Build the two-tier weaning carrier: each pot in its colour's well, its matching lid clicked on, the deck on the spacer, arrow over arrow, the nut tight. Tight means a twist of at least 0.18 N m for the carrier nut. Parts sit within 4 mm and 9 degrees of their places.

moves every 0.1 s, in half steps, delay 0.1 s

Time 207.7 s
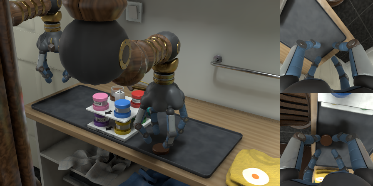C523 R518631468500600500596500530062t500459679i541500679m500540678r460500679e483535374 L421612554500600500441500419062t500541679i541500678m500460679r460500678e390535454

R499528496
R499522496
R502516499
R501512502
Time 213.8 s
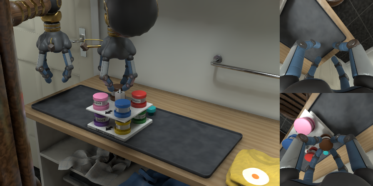C523 R482610524500600500558500581044t500467678i532500677m500531677r468500677e496528420 L421612554500600500441500419062t500541679i541500678m500460679r460500678e390535454

R501512494i478500489
R501514494
R499516496t500515493m499479490r522499489
R499516496
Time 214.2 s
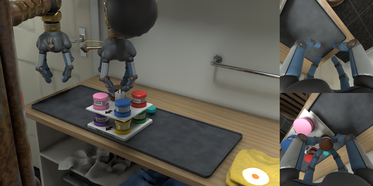C523 R482611524500600501559499581044t500468677i532500677m500531677r468500677e496527421 L421612554500600500442500419062t500541679i541500678m500460679r460500678e390535454

hold
hold
R499502496t500512495i482500492m500482492r518500492
R501492494t500510496i485500494m500485494r515500494
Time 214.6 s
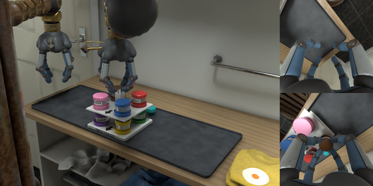C523 R482611524500600501559499581044t500467677i532500677m500531677r468500677e496527421 L421612554500600500441500419062t500541679i541500678m500460679r460500678e390535454

R499494496t500509497i487500495m500487495r513500495
R499496496t500508497i488500495m499489495r512500495
Rt500507497i489500495m499490496r511500495
Ri490500496m499491496r510499496
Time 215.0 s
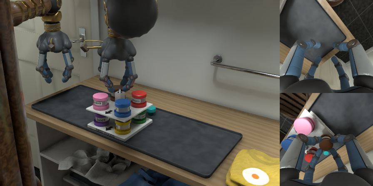C523 R482610524500600501558499581045t500467678i532500677m500531677r468500677e496528420 L421612554500600500442500419062t500541679i541500678m500460679r460500678e389535454

hold
Rt500506497i491500496m499492496r509499496
Rt500505498i493500497m500494497r507500497
Rt500502499i498500499m500498499r503500499
Rt500499500i501500500m500501500r499500500
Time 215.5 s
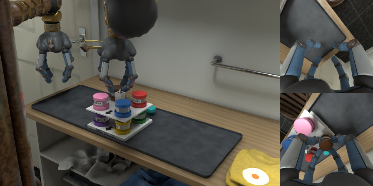C523 R482610524500600501558500581046t500467678i532500677m500532677r467500678e496528420 L421612554500600500441500419062t500541679i541500678m500460679r460500678e390535454

Ri501500500m500501500
Rt500498500i502500500m500502500r498500500
R500498497t500498500i502500500m500502500r498500500
Rt500497500i503500500m500503500r497500500
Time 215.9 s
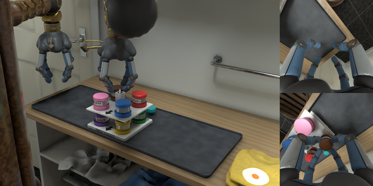C523 R482610524500600501558500581050t500464678i534500678m500534677r465500678e496528420 L421612554500600500441500419062t500541679i541500678m500460679r460500678e389535454

Rt500498500m500502500
Rt500498500i503500500m500503500r498500500
Rt500498501i503500501m500503501r498500501
Rm500503502r498500501
Ri502500501r498500501
